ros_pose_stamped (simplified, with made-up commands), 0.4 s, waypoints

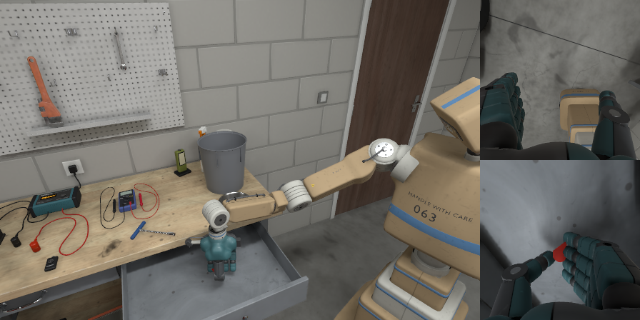R 659 -484 54, 0 0 -100, -64 -77 0, 14, tips 0 -23 180, 43 17 183, 14 17 183, -14 17 183, -43 17 183. L 649 241 59, -5 0 -100, 0 -100 0, 156, tips 0 97 180, 43 -93 183, 14 -93 183, -14 -93 183, -43 -93 183. Camera 1025 101 871, -56 -69 -46, -77 64 -3
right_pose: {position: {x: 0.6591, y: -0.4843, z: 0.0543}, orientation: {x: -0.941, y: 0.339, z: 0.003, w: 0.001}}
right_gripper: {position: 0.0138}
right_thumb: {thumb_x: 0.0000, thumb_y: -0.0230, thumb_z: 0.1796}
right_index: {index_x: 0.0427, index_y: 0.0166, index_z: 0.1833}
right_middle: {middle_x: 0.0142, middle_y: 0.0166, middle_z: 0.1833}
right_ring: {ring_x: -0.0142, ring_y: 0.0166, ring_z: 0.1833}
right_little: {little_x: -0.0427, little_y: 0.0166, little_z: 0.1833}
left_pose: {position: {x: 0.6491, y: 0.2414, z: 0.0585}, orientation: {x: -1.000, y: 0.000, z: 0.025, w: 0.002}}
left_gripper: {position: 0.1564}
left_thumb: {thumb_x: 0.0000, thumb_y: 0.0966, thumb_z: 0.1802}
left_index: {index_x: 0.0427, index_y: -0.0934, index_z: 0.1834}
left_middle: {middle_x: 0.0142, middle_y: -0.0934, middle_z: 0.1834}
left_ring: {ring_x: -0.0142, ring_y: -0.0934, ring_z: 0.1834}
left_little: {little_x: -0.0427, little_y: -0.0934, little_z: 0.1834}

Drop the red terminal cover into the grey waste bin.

right_pose: {position: {x: 0.6574, y: -0.4831, z: 0.0569}, orientation: {x: -0.941, y: 0.339, z: 0.001, w: 0.001}}
right_gripper: {position: 0.0000}
right_thumb: {thumb_x: 0.0000, thumb_y: -0.0188, thumb_z: 0.1785}
right_index: {index_x: 0.0427, index_y: 0.0131, index_z: 0.1823}
right_middle: {middle_x: 0.0142, middle_y: 0.0131, middle_z: 0.1823}
right_ring: {ring_x: -0.0142, ring_y: 0.0142, ring_z: 0.1826}
right_little: {little_x: -0.0427, little_y: 0.0142, little_z: 0.1826}
left_pose: {position: {x: 0.6490, y: 0.2415, z: 0.0586}, orientation: {x: -1.000, y: 0.000, z: 0.025, w: 0.002}}
